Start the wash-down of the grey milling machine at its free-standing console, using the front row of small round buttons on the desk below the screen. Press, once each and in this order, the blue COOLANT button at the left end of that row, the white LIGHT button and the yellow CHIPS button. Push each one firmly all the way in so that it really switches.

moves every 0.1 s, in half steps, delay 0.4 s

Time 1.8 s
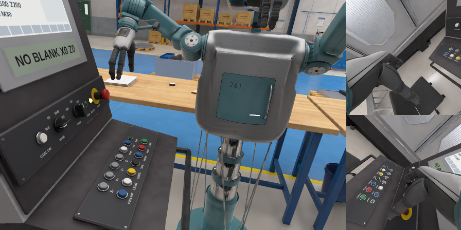C522 R464540438500600500478500403096t515488623i521606624m504606625e463487534 L554494400500600500522500597096t515512623i521394624m504394625e630469424

hold
Rt507504501i500503499m500501500
Rt537527501i501509496m500509499
Rt557557487i503525486m500522495
Rt549581466i505530479m500538483
Rt509586453i504527478m500535479
Rt485560464
Rt480531481i501505495
Rt491510493i499500500m500500499
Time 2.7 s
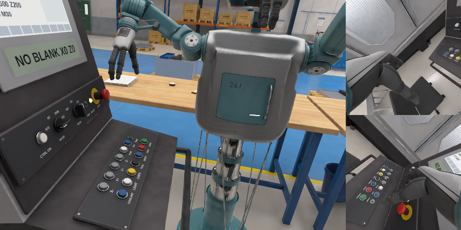C522 R464540438500600500478500403081t565526619i523622616m504623622e463487534 L554494400500600500522500597096t515512623i521394624m504394625e630469424

Rt495494505i493477517m500479514
R500500500t492478512i490443525m500427518
Rt481464511i494423518m501401484
Rt470457500i498440504m502423455
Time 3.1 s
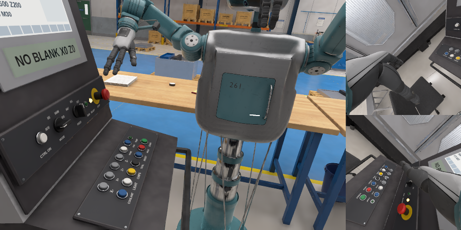C522 R464540438500600500478500403030t561600576i526638603m504652604e463487534 L554494400500600500522500597096t515512623i521394624m504394625e630469424

Rt473465494i500472497m501467456
Rt482480496i500493498
Rt491490497i500497499m501499494
Rt496498497
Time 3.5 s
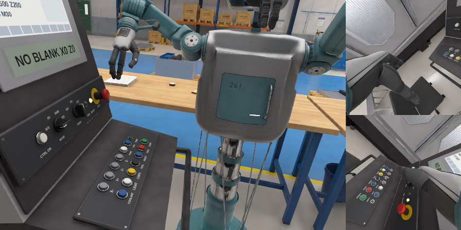C522 R464540438500600500478500403000t545574588i516570629m505559608e463487534 L554494400500600500522500597096t515512623i521394624m504394625e630469424

Rt498499499e491514501
Rt499499498e478538500
Re471554497
Rt499500498e472558495
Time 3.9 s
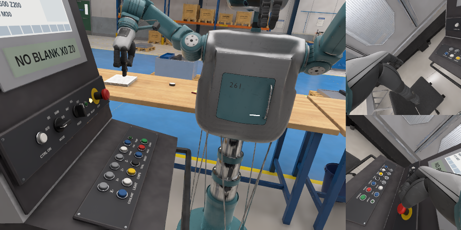C522 R464540438500600500478500403000t523545584i517549625m506544575e463487534 L554494401500600500522500597096t515512623i521394624m504394625e630469424

Rt499501498e474554494
Re476554490
R504502491499502502500e476548479
R509510467497506503500e472542458
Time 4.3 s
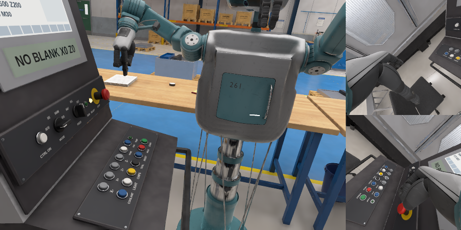C522 R464540438500600500478500403000t522543582i517547624m506544575e458496533 L554494401500600500522500597096t515512623i521394624m504394625e630469424

R517520442493510506500e465552429
R523528423490514509500
R524532410487516510500e465628364
R525534404485518509500
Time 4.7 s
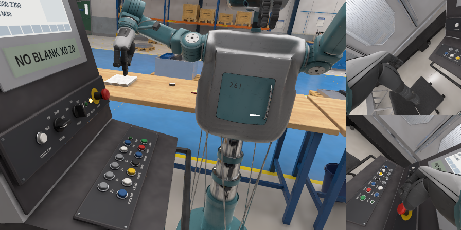C522 R464540436499600499477499403000t521544580i517547624m506544575e453506529 L554494401500600500522500597096t515512623i521394624m504394625e630469424

R529536399485518511500
R531542398484518513500
R531544400484518513500
R527550403485518511500
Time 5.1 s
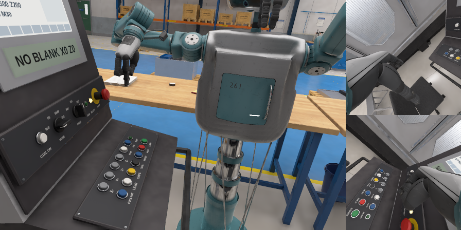C522 R468546420494599492467490406000t521544580i517547624m506544575e446529503 L554494401500600500522500597096t515512623i521394624m504394625e630469424

R525556404485518511500
R523560408484518513500
R520566411484518513500
R516576416484518513500
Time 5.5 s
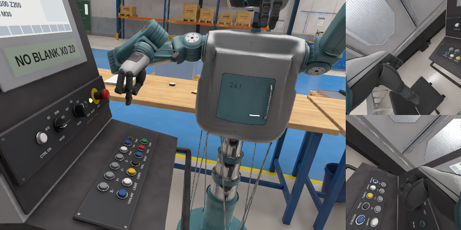C522 R474554398485597483456478413000t521544580i517547624m506544575e453545479 L555494400500600500522500597096t515512623i521394624m504394625e630469424

R511584427486516512500
R504586443489514511500e541534474
R500584459491510507500
R493574475494504504500
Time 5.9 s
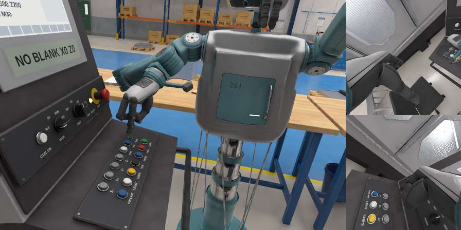C522 R478567379475594476446465423000t521544580i517547624m506544575e465556465 L554494400500600500522500597096t515512623i521394624m504394625e630469424

R489564489
R490550498
R491542501
R493536501
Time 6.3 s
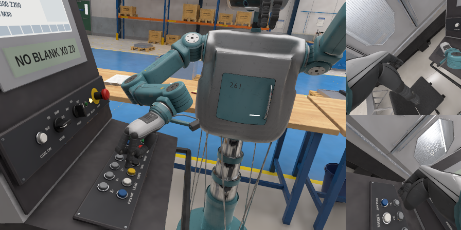C522 R479584368467590472441457431000t521544580i517547624m506544575e472562462 L554494400500600500522500597096t515512623i521394624m504394625e630469424

R493534501
R493532501
R494528500
hold
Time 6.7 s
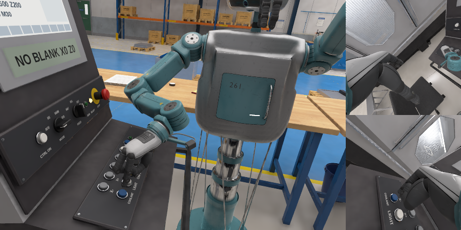C522 R477594367466590471442456431000t521544580i517547624m506544575e473566464 L554494401500600500522500597096t515512623i521394624m504394625e630469424

R497518501
Ri500502501
hold
hold
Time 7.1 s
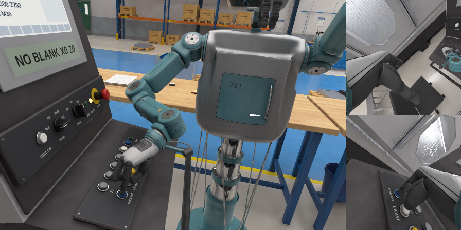C522 R476598367466589470442455432000t521544580i517547624m506544575e474567464 L555494401500600500522500597096t515512623i521394624m504394625e630469424

R498508499e497494497
R501490498
R504476502
R507464509
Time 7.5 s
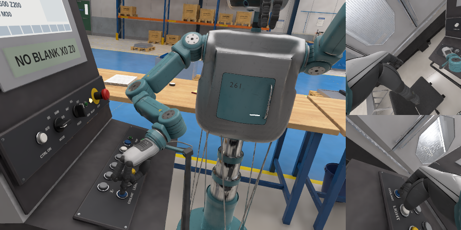C522 R476598367466589470442455432000t521544580i517548625m506544575e474567465 L555494401500600500522500597096t515512623i521394624m504394625e630469424

R508470523
R506482537i500499500
R503500545
R501512544
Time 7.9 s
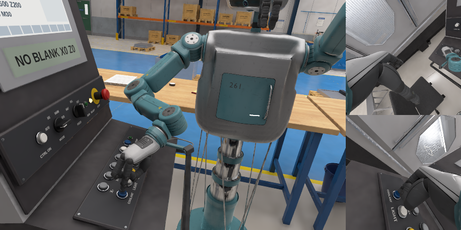C522 R477594368466590471442456431000t521544580i517549625m506544575e472565464 L554494400500600500522500597096t515512623i521394624m504394625e630469424

R498524532
R495528517
R493530506e497502507
R495530502
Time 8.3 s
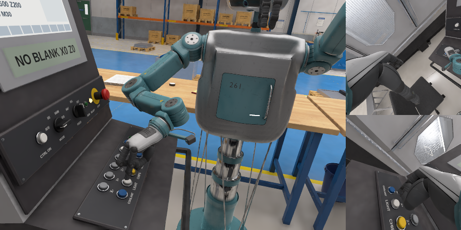C522 R478593376467590471442456431000t521544580i518547624m506544575e469566470 L554494400500600500522500597096t515512623i521394624m504394625e630469424

R496522500
hold
hold
R496514498i499501500
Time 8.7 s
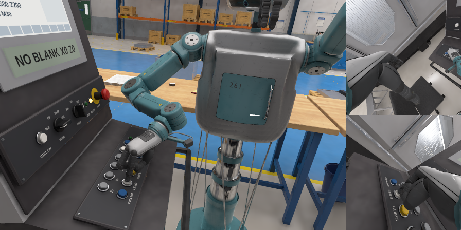C522 R477598379466589471442456432000t521544580i518546624m506544575e468566472 L554494401500600500522500597096t515512623i521394624m504394625e630469424

R500500500
R504484502i499503501
R505470504
R508466512
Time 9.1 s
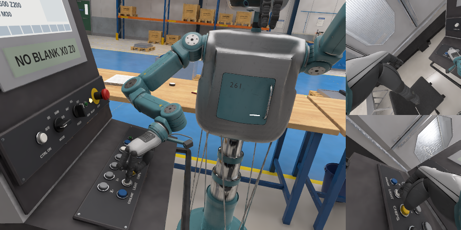C522 R477598379466589470442455432000t521544580i517547624m506544575e468567472 L555494401500600500522500597096t515512623i521394624m504394625e630469424

R507474529i500499500
R506488542
R502506546
R498518540
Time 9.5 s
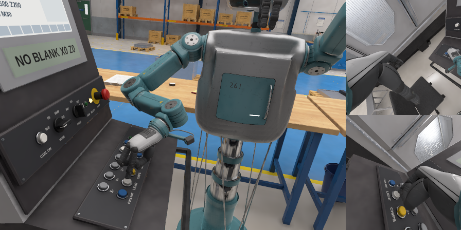C522 R478593380466590471442456431000t521544580i517549625m506544575e467566472 L554494401500600500522500597096t515512623i521394624m504394625e630469424

R496526524e492500520
R495530511e495500511
R495530502
R496528500
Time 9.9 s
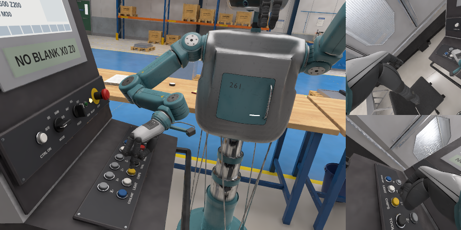C522 R479593389466590471442456431000t521544580i517548624m506544575e465566478 L554494401500600500522500597096t515512623i521394624m504394625e630469424

R497518501
R497518501
hold
hold
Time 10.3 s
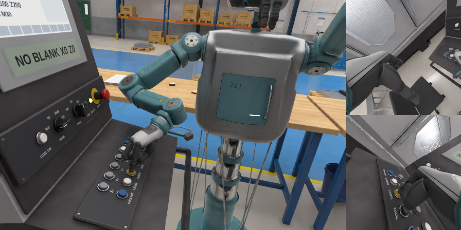C522 R478598390466589470442455432000t521544580i517547624m506544575e464566480 L555494401500600500522500597096t515512623i521394624m504394625e630469424

hold
hold
hold
hold
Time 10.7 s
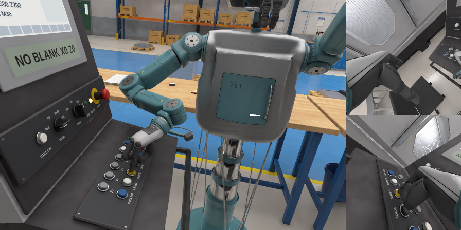C522 R478598390466589470442455432000t521544580i517548625m506544575e464566480 L555494401500600500522500597096t515512623i521394624m504394625e630469424

hold
R503492499
R509464499
R521426496
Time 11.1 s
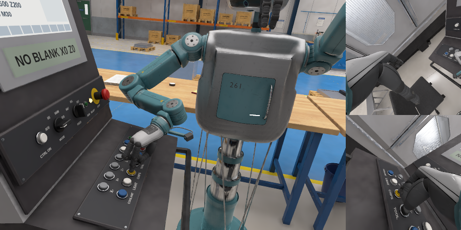C522 R478598390466589470442455432000t521544580i517548625m506544575e464566480 L555494401500600500522500597096t515512623i521394624m504394625e630469424

R534400497e504478458
R543392496e511476446
R545396495e519478439
R552400495e528478432
